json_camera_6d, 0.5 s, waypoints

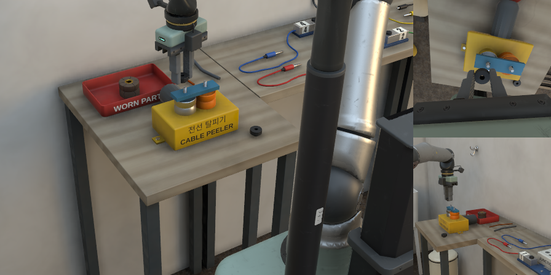R -53 -135 1490, -1 82 57, 68 -41 60, 26. Camera 911, 1 -82 -58
{"arm": {"position": [-0.053, -0.135, 1.490], "rotation": [-0.732, -0.399, 0.552, 0.681, -0.413, 0.605], "gripper": 0.026}}

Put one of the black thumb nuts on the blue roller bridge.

{"arm": {"position": [-0.048, -0.132, 1.508], "rotation": [-0.778, -0.374, 0.505, 0.628, -0.444, 0.639], "gripper": 0.000}}
